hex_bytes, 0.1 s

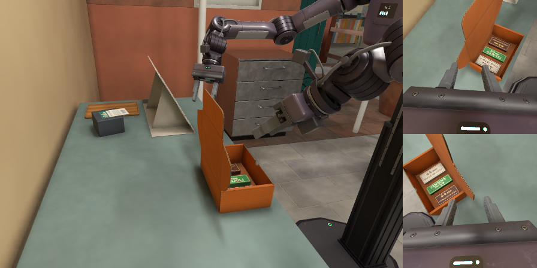R 17 306 881, -18 79 -58, -95 0 30, 53. L 150 248 520, -53 72 45, 75 16 64, 45. Base. Camera 1314, 2 45 89, 100 -4 0

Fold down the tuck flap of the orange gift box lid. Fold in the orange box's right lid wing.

80080080080080080085C86A7C881C7B185E8C4964800800800
